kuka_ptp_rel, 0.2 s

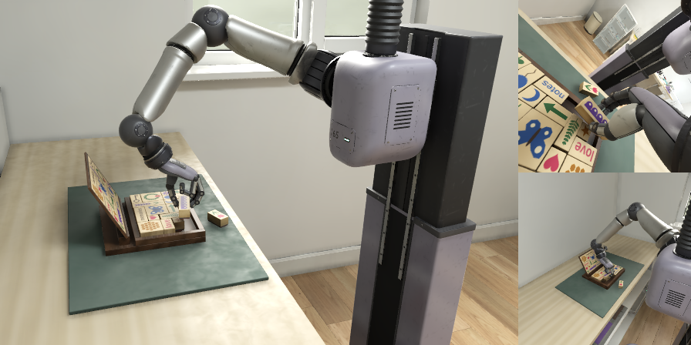R joints 120 31 21 92 -28 -74 -152, 398 -201 85, 0 1 -100, -97 24 0, 21, tips 13 22 105, 19 56 105, 5 55 106, -9 35 49. Torso joints 740. Base. Camera 702 812 580, -41 -84 -37, -90 43 3

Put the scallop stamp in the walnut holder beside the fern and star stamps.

PTP_REL {A1 1.16, A2 -0.11, A3 -1.69, A4 2.43, A5 -1.99, A6 1.07, A7 -3.10}
GRIP(6.6)
